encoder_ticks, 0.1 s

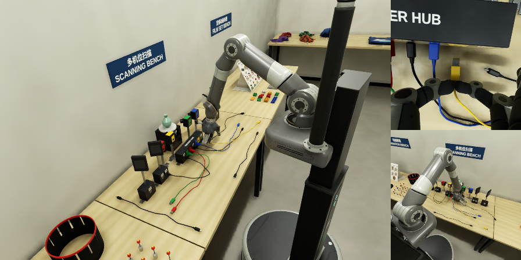R joints -5 53 -2 107 10 14 61, 604 35 34, 14 3 -99, 27 -96 1, 0, tips 0 -15 158, 30 116 164, 0 8 160, -30 117 164. Torso joints 877. Base. Camera -272 1027 956, 60 -60 -52, -74 -67 -8
1995,2652,2025,3262,2163,2212,2743,0,0,-15,158,30,116,164,0,8,160,-30,117,164,877,0,0,2048

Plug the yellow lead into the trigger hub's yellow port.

1973,2659,2007,3247,2158,2225,2748,0,0,-12,156,30,116,164,0,4,157,-30,117,164,877,0,0,2048
